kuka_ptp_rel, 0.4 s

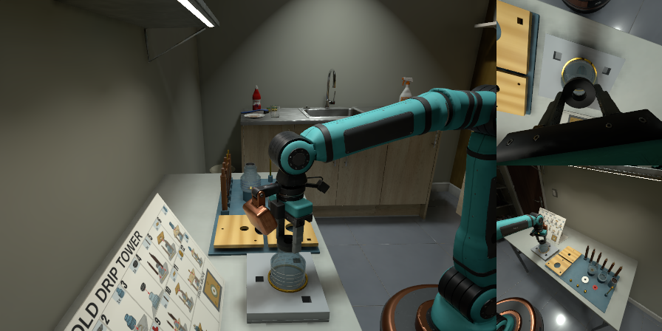R joints -26 4 98 0 79 -16, 630 276 143, 0 0 -100, -67 74 0, 55. Camera 586 912 562, 20 -92 -33, -98 -21 -2

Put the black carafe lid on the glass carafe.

PTP_REL {A1 -0.01, A2 0.04, A3 0.05, A4 0.00, A5 -0.09, A6 0.01}
GRIP(51.2)
